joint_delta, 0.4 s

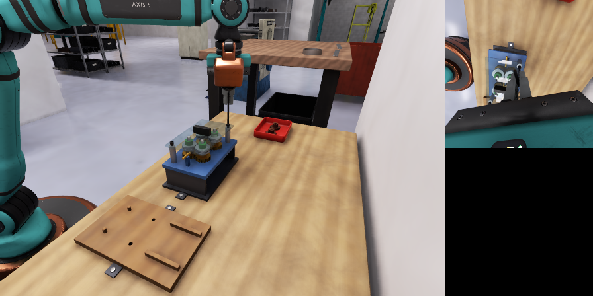R joints -23 16 76 0 88 96, 755 302 205, 0 0 -100, 95 30 0, 4. Camera 952 -309 412, -29 82 -49, 94 33 0

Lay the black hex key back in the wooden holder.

R498500497496505461496
